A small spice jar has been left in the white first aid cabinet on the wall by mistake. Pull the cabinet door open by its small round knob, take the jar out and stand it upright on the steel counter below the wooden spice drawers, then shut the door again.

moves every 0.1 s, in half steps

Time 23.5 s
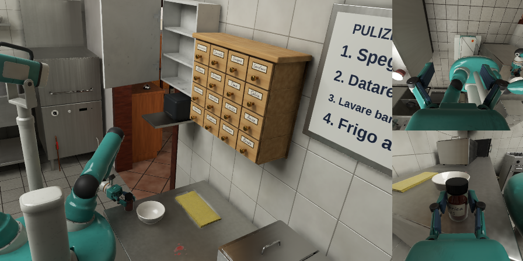C524 R431751574580501440440500420046e405683621 L260654564500600500584500554096e280633507

hold
hold
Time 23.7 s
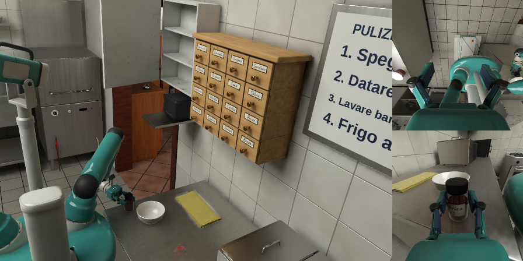C524 R431752574580500440440500420047e405683621 L260654564500600500584500554096e280633507

hold
hold
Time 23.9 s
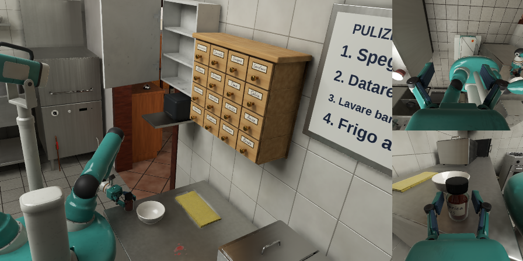C524 R431752575580501440440500420067e405683621 L260654564500600500584500554096e280633507

hold
hold
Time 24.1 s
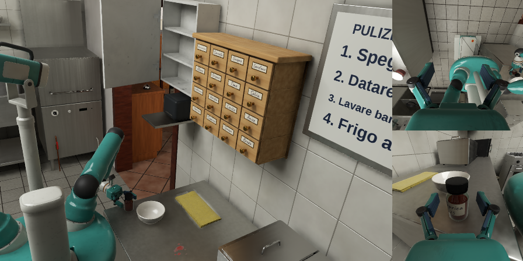C524 R431752574580501440440500420080e405683621 L260654564500600500584500554096e280633507

hold
R488490508
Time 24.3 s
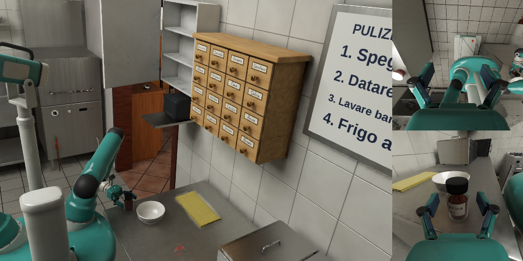C524 R431752575580501440440500420080e405683621 L260654564500600500584500554096e280633507

R468478524
R450468542
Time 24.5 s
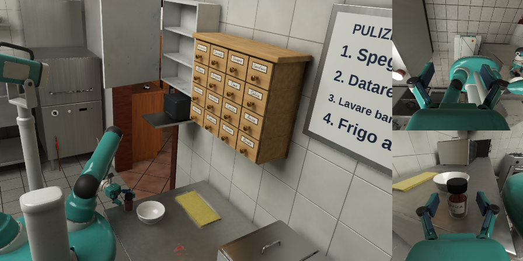C524 R427750577580501440440500420080e402681621 L260654564500600500584500554096e280633507

R439460557501496503500
R443460574501488507500
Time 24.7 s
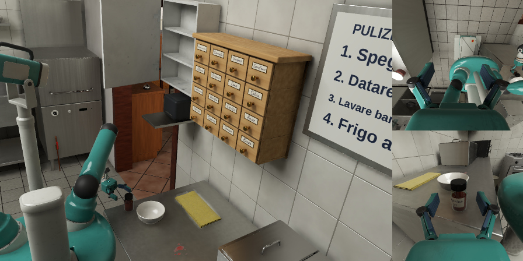C524 R421745583581502441441500419080e396676619 L260654564500600500584500554096e280633507

R456464590502480512500
R469470600503472514500
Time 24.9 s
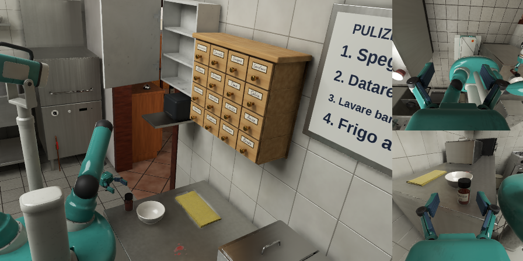C524 R415742593585506447447498415080e391671617 L260654564500600500584500554096e280633507

R476474603502468516500
R481474603502466516500
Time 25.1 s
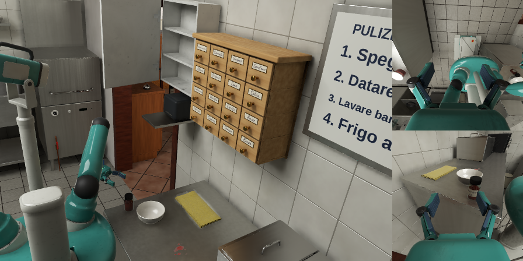C524 R412739605590512457457496410080e387667615 L260654564500600500584500554096e280633507

R483472603505464515500
R481468603505464515500
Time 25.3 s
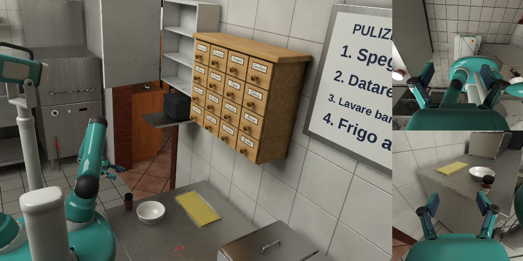C524 R410736616593518469470495405080e386663612 L260654564500600500584500554096e280633507

R477458601504464512500
R475448596502464510460
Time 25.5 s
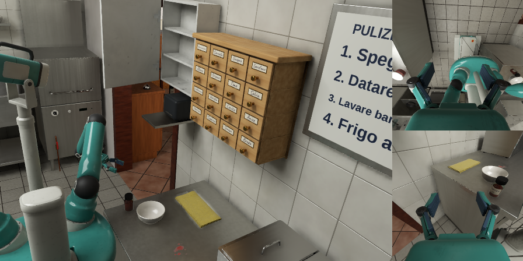C524 R407732627596523482483495402080e384660610 L260654564500600500584500554096e280633507

R473440591504464506460
R473432586506466502460
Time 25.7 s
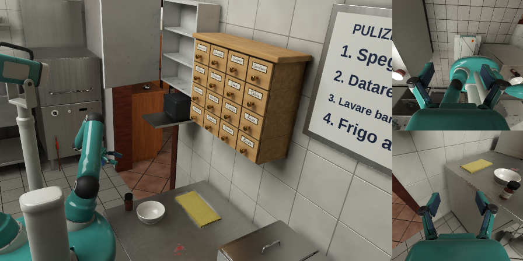C524 R404726637596526495496496400072e384657607 L260654564500600500584500554096e280633507

R470426581504468500460
R469420574505468498460
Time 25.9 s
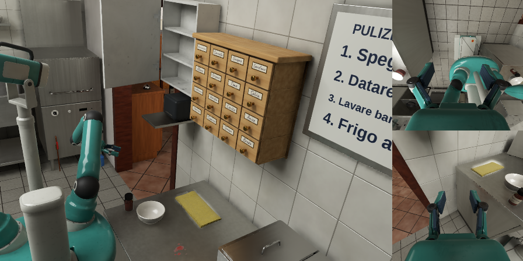C524 R401718646596527506507497400046e383654605 L260654564500600500584500554096e280633507

R468414567506470496460
R468408560505472493468
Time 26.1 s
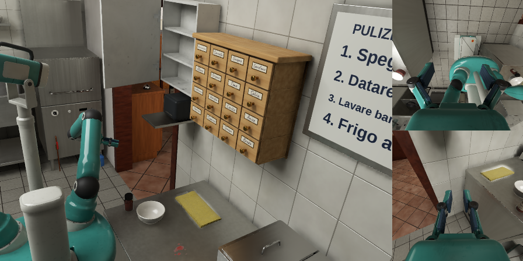C524 R397709654595525518518499402017e382651602 L260654564500600500584500554096e280633507

R471406555506474492500
R471402549506474490500
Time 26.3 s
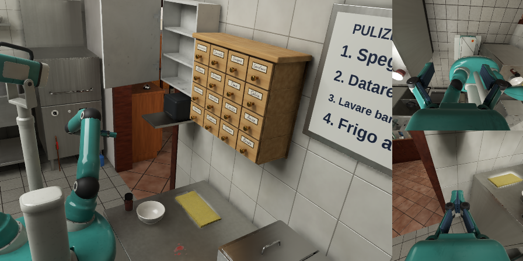C524 R393698660594522527528500404000e382649599 L260654564500600500584500554096e280633507

R472398540505476489500
R475396533505480487500
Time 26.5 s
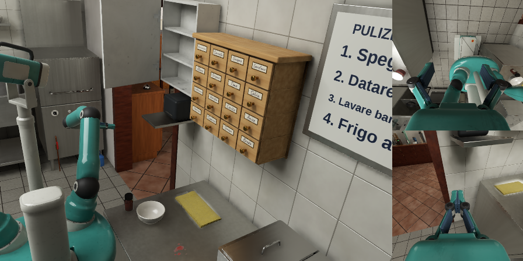C524 R390687665592518536536501407000e382646597 L260654564500600500584500554096e280633507

R478392526507482488500
R480390518508484486500
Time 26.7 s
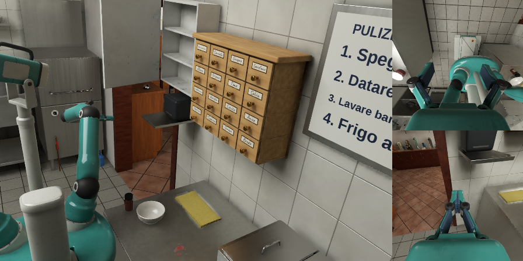C524 R387676668590514542542501409000e382644594 L260654564500600500584500554096e280633507

R483388510508486486500
R485390505508488486500
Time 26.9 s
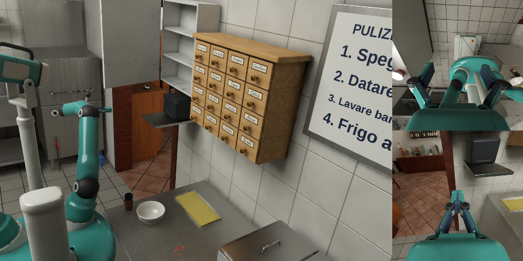C524 R385663669588508547547501412000e383642591 L260654564500600500584500554096e280633507

R487388499509490484500
R488388493509492484500
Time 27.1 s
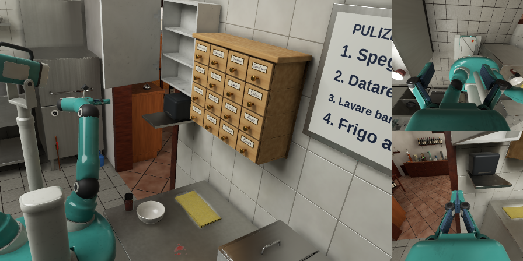C524 R384651669586502551551501414000e383641589 L260654564500600500584500554096e280633507

R489388491509492484500
R489390491509492484500
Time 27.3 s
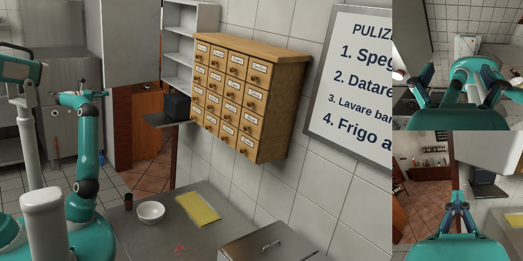C524 R382639668585495553553501415000e384639586 L260654564500600500584500554096e280633507

R489392489509494484500
R490406492508494486500
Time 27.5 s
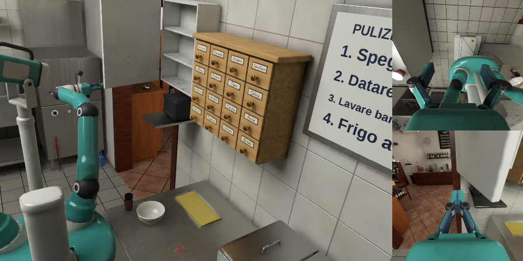C524 R381630667583491554555501416000e384638585 L260654564500600500584500554096e280633507

R493428495507496488500
R495454496504498491500
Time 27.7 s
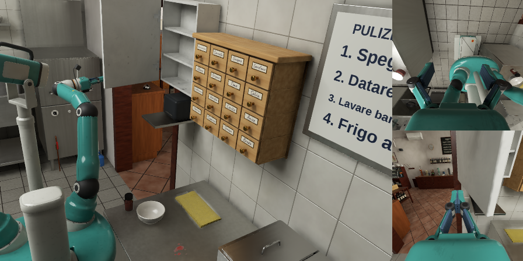C524 R380619666582484555556501417000e383638584 L260654564500600500584500554096e280633507

R496482498502498496500
R500496500
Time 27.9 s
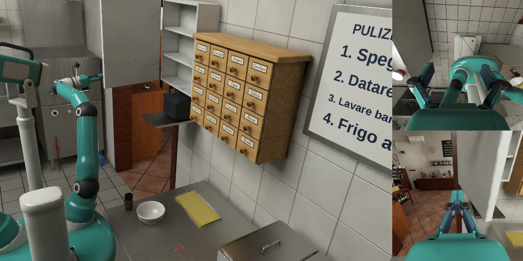C524 R380616666581483556557500418000e383637584 L260654564500600500584500554096e280633507

hold
hold
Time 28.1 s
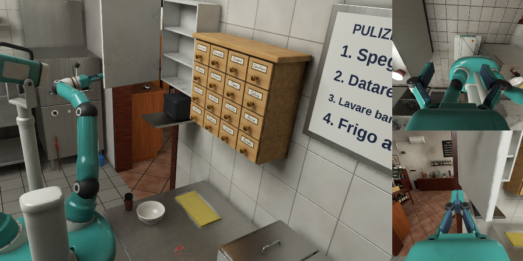C524 R380617666581483556557500418000e383637584 L260654564500600500584500554096e280633507

hold
R517498481
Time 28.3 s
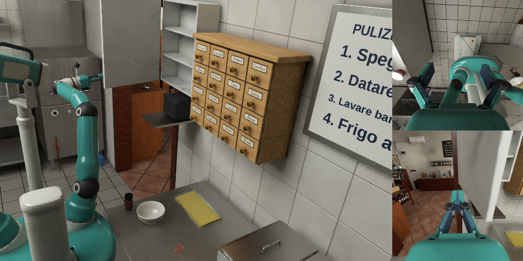C524 R380617666581483556557500418000e383637584 L260654564500600500584500554096e280633507

R534498460
R548496448
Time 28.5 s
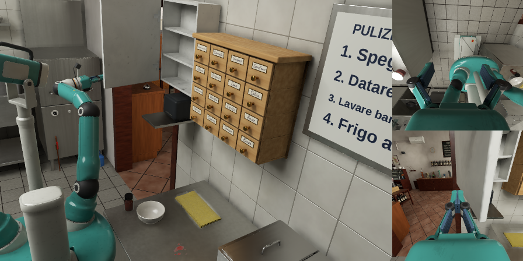C524 R382617664581482556557500418000e388635580 L260654565500600500584500554096e280633507

R554496444
R561498443
